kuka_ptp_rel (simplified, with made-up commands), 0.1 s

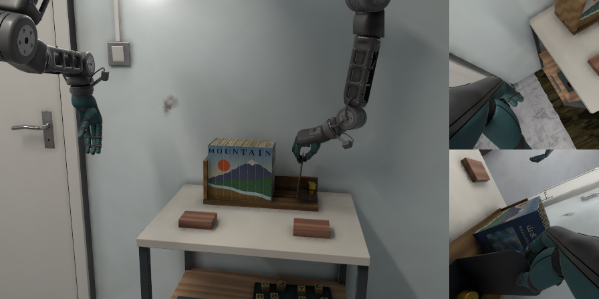R joints 27 70 -114 79 -121 -49 136, 236 -427 154, 55 -1 -83, 28 95 17, 0, tips 15 41 124, 25 53 125, 6 52 126, -10 43 55. L joints -40 18 -6 127 12 -81 1, 171 242 246, -55 11 -83, -80 23 56, 96, tips 15 12 123, 21 -106 124, 4 -106 125, -13 -107 122. Torso joints 716. Base. Camera -1084 67 507, 96 -17 -23, -17 -99 0

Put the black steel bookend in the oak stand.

R: PTP_REL {A1 -0.67, A2 -0.15, A3 0.35, A4 0.31, A5 1.58, A6 -0.13, A7 -0.90}
